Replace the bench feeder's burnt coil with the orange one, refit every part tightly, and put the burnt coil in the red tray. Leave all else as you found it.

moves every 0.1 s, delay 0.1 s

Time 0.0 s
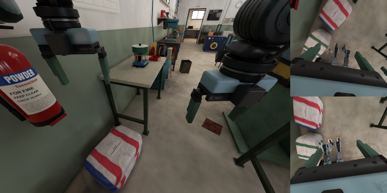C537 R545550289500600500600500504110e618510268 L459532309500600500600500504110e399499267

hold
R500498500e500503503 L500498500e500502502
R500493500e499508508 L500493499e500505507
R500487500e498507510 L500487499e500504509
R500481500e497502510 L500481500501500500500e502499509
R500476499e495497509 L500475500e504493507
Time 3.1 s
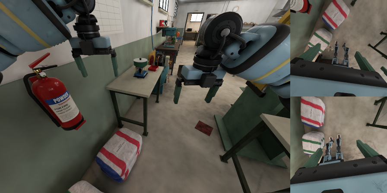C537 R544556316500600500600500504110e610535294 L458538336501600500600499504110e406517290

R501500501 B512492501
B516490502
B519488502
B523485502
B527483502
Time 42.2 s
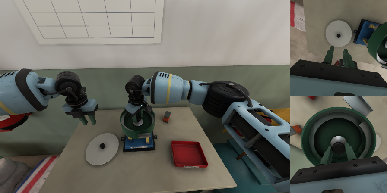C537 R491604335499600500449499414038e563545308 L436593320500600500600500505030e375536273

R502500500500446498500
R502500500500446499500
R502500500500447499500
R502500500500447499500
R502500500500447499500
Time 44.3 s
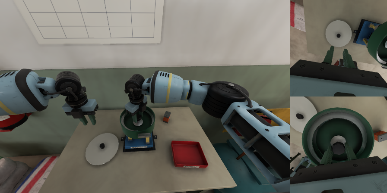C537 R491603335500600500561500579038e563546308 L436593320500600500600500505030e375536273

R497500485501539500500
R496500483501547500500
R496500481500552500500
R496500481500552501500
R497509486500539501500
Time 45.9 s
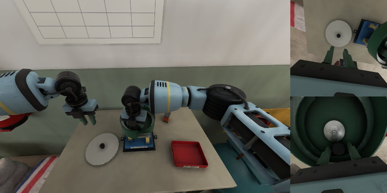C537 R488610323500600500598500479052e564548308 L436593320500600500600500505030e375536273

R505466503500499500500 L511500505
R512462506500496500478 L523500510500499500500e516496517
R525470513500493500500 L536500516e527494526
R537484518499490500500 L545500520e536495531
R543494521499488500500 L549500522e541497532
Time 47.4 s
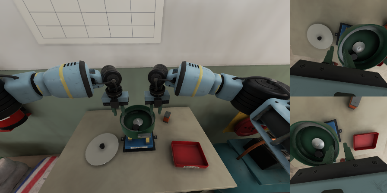C537 R514593336500600500600500505030e585540305 L468593334500600500600500506030e403533293

R499521500 L500521499
R499519500 L500518500501499500500
R499511500 L500511500
R500504500
hold
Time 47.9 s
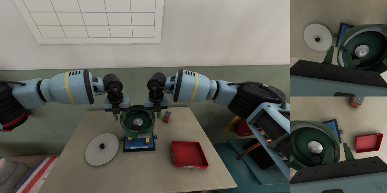C537 R514601336500600500600500505030e584545305 L468601334500600500600500506030e403537294

R500500500500500500470 L500500499500500500470
hold
R500500500
hold
L500500500
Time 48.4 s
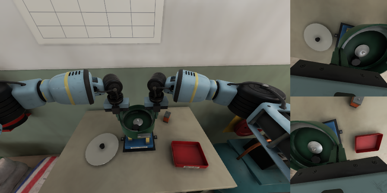C537 R514602336500600500600500505004e585545305 L468601334500600501600500507004e403537294

hold
R500499500 L500499500
R500491500 L500491500
R500483500e500487499 L500483500
R500476500 L500477500500501500500
R500478499 L500477499
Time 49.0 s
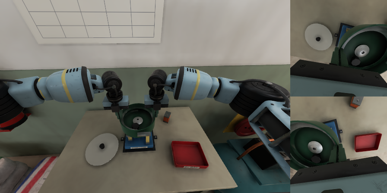C537 R514597336500600500600500505003e585543305 L468597334500600500600500507003e402536293

R500486499 L500485499
R500494500
hold
hold
hold
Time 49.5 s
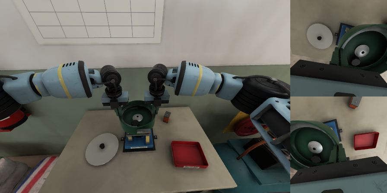C537 R514593336500600500600500505003e585540305 L468592334500600500600500507003e403533293

hold
hold
R500499499 L501499499
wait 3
R500499487 L501499486
R500500473 L502499472
R501499458 L503498457e487494492
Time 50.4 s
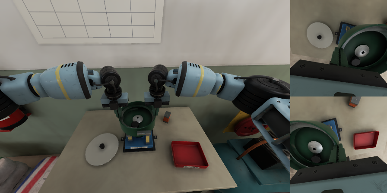C537 R514593332500600500600500505003e585539304 L468592330500600500600500507003e402533292

R502499448 L504498448e487493491
R503502444 L505501443e488495492
R502507444 L505505444e491498494
R501517448500499500500 L505516447e496504498
R501526454 L505526452e499510501
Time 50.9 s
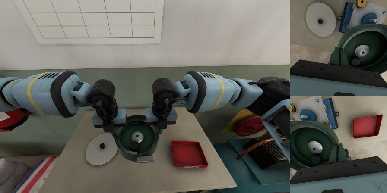C537 R516595305500600500600500505003e593540303 L469595304499600501600501507003e395532289

R501538462 L504537461e502518504
R500545470 L504543469e504524506
R500550478 L503548477e506529507
R500553484 L503552482e507533506
R500554489 L503553487499502499500e507534504
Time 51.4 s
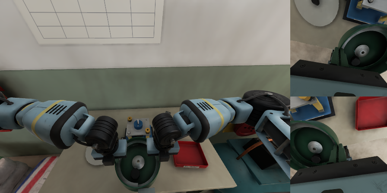C537 R517617289499600500600501505003e593551302 L470617287499600501600501507003e396542291

R499553492 L502551490e507533502
R499545495 L502544493e506529501
R500534498 L502533496e505521500
R500521499501500499500 L502520498e503512500
R499513499501500499526 L502511498499501499526e502507500
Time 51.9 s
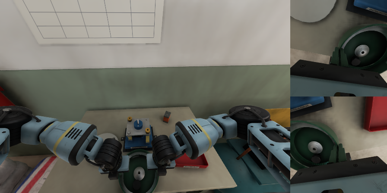C537 R517641286499600500600501505003e591566301 L471640285499600501600501507003e399558292

R499506500 L501504498
hold
hold
hold
hold
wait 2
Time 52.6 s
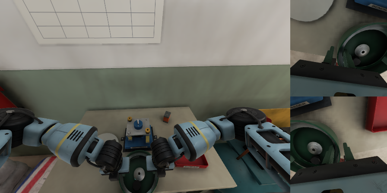C537 R517643286500600500600500505029e590568301 L471642284500600500600500506029e399560291

R500500501
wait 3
R500486501500502500500 L499490501
R499473502500508500509 L497478504500501500509
R498468507500525500500 L489469512500504500500
R496470511500542501500 L480467520500506501500
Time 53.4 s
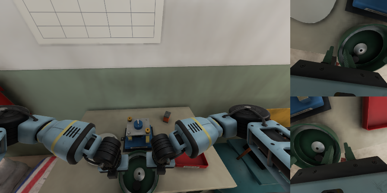C537 R516636287500600500600500496038e590565301 L470636285500600500600500505038e398557291

R495475514500552501500 L474469528500508500500
R495481514500554500500e499498500 L471475532500509500500
R496484515500555500500e498498501 L468478535500510500500
R495483515501555500500e498498501 L468478535500510501500
R495485514501556500500e497501501 L468479533500510501500
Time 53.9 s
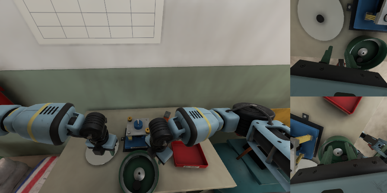C537 R514624295500600500555500416038e591563302 L455622301500600500599500489038e385544283

R495483514501556500500e497499501 L469477534501511500500
R496484514500555501500e497499502 L469479533500511500500
R495484515500555501500 L470479532500510501500
R495485515500555500500 L475483527500508501500
R495483515501556500500 L481486521500506500500
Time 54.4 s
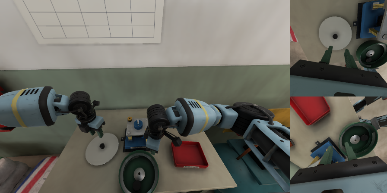C537 R512615302500600499457499410038e589563302 L439610318500600500596500471038e378538276

R496485515501555500500 L490493510500503500500
R495487516501555500500 L497497503
R494491517501555500500 L500500500
R494494518500555500500
R494496520500555500500
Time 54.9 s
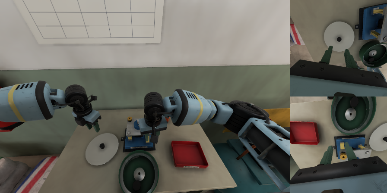C537 R509609311500600500401500490038e585562303 L435607322500600500594500467038e377537274

R494498521501554500500
R493499521501556500500e490500502
R493500520501554500500
R494499517501545500500
R496500513500534500500
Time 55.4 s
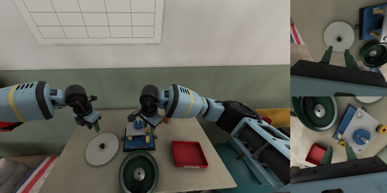C537 R505608322500600500437500577038e580563304 L435607322500600500594500467038e377537274

R498500507500519500500
hold
hold
hold
R500508501
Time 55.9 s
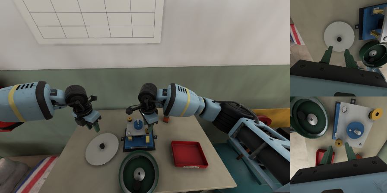C537 R504608324500600500457500590038e578564305 L435607322500600500594500467038e377537275

R500516501
R501520500
R501518500501500500500
R500511500
hold
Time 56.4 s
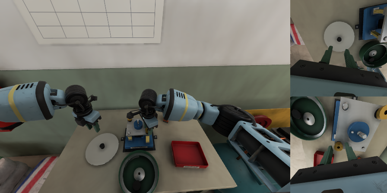C537 R505616325500600500457500590038e578567304 L435607322500600500594500467038e377537274

R500501500
R500500500500500500461
hold
hold
R500500500
R500500500500496500500
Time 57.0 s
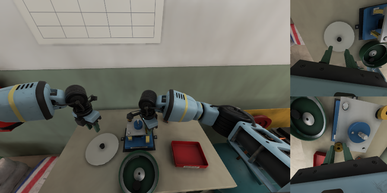C537 R505616325500600500457500590025e578568304 L435607322500600500594500467038e377537274

R500500500499477500500
R500500500499456500500
R500500500499446500500
R500500500499445500500
R500500500499445499500
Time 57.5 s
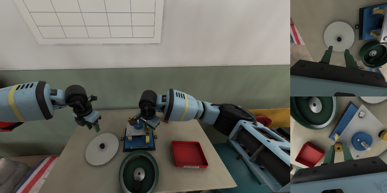C537 R504616325500600501417499556025e579566304 L435607322500600500594500467038e377537275

R501500500499445499500
R501500500499444499500
R501500500499444499500
R501500500499444499500
R501500500499443499500
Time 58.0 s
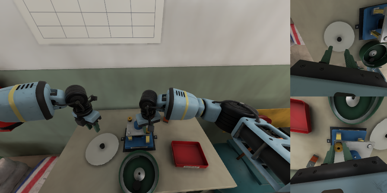C537 R504616325499600500409499458025e580562305 L435607322500600500594500467038e377537274

R501500500499444499500
R502500500500444498500
R502499501500444499500
R502499501500445499500
R502499501500445499500
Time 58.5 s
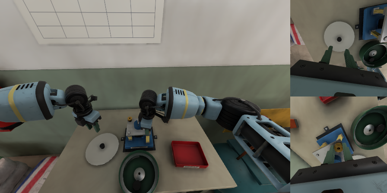C537 R504616324499600500490500400025e580560305 L435607322500600500594500467038e377537274

R502499501500445498500
R502499501500444498500
R502499502500444499500
R502499502500444499500
R502499502500443499500
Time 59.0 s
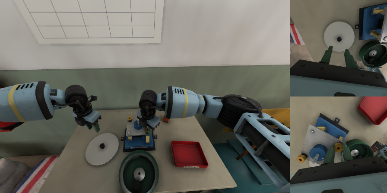C537 R504616324499600500579500439025e580557306 L435607322500600500594500467038e377537275

R501499502500444499500
R501499502500444499500
R501499502500445499500
R501499502500444499500
R501499502500444499500
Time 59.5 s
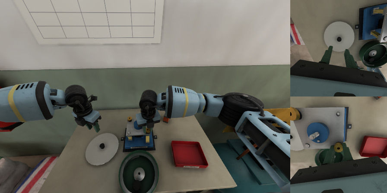C537 R504616324499600500593501537025e580555306 L435607322500600500594500467038e377537275

R501499502500447499500
R500499502501463499500
R500499502501481499510
R500499502501493499509
hold
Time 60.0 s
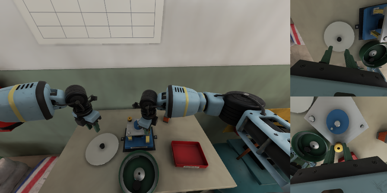C537 R505616324499600500542501591029e580554306 L435607322500600500594500467038e377537275

hold
R500500500500504499500
R500500500500523500500
R500500500500544500500e500499500
R500500500500555500500
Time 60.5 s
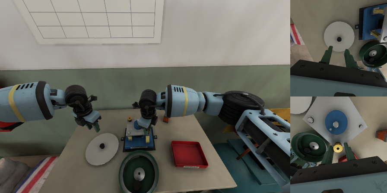C537 R505616325500600500552500585034e579554306 L435607322500600500594500467038e377537274

R500500500501557500500
R500500499501557500500
R500500499501556501500
R500500500501557501500
R500500500500557500500
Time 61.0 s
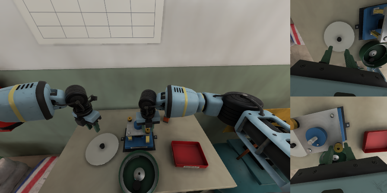C537 R505616325500600500600500500034e579555306 L435607322500600500594500467038e377537274

R500500500500557500500
R500500500500556501500
R500500500501556501500
R500500500501557500500
R500500500501557500500
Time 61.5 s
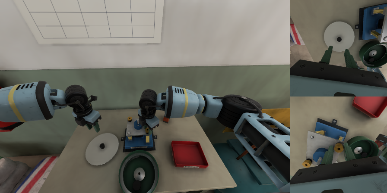C537 R505616325500600500550500413034e579558306 L435607322500600500594500467038e377537274

R500500500500557500500
R500501500500557500500
R500500500501556500500e500502499
R500500500501556500500
R500500500501556500500
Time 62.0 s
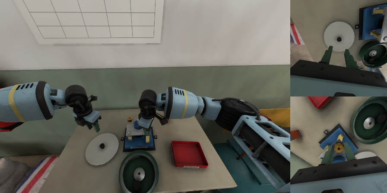C537 R505616325500600500450500414034e579560305 L435607322500600500594500467038e377537274

R500501500500557501500
R500500500501557501500
R500500500501557500500
R500500499500553500500
R500500500500540500500
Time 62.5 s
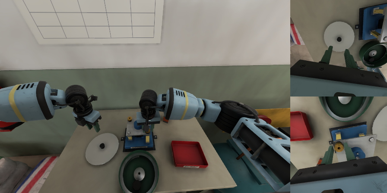C537 R505616325500600500400500500034e579564305 L435608322500600500594500467038e377537275

R500500500500524500500
R500500500500511500500
R500500500
hold
R500500500500500500466
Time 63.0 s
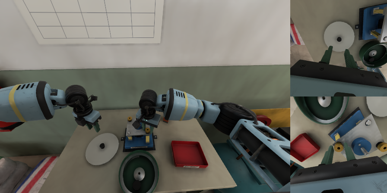C537 R505616325500600500409500540034e579565304 L435608322500600500594500467038e377537275

hold
hold
hold
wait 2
R500500500500476499500
R500500500500453499500
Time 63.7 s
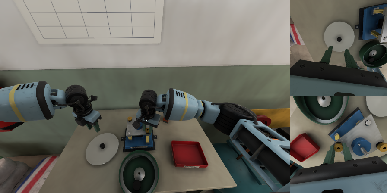C537 R504616325499600500409499541025e579565304 L435608322500600500594500467038e377537275

R501500500499445499500
R501500500499444499500
R501500500499443499500
R501500500500443499500
R501500500500443499500
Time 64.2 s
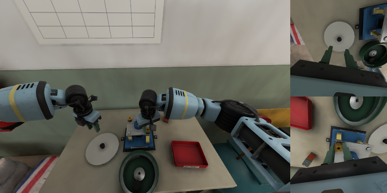C537 R504616325499600500414499448025e579562305 L435608323500600500594500467038e377537275

R501500500500443499500
R502500500500444499500
R502500501500443499500
R502500501500444499500
R502500501500443499500
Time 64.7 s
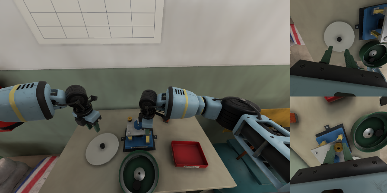C537 R504616325499600500501500400025e580559305 L435608323500600500594500467038e377537275

R502500501500443498500
R502499501500444498500
R502499502500444498500
R502499502500443499500
R501499502500443499500
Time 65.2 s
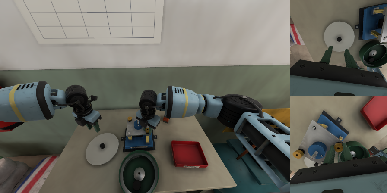C537 R504616324499600500587501451025e579557306 L435608322500600500594500467038e377537275

R501499502500443499500
R501499502500444499500
R501499502500444498500
R501499502500443498500
R501499502500446499500
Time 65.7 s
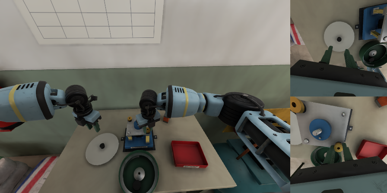C537 R504616324499600500586501551025e579555306 L435608323500600500594500467038e377537275

R500499502501460499500
R500499502501476499510
R500499502501489499509
hold
R500500500500500500500 L500500500
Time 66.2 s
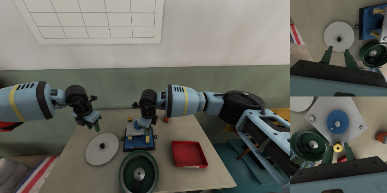C537 R505616325500600500540500592034e579554306 L435608323500600500594500467038e377537275

R500500500500504500500
R500500500500524500500
R500500500500545500500
R500500500501555500500e500500500
R500500500501556500500
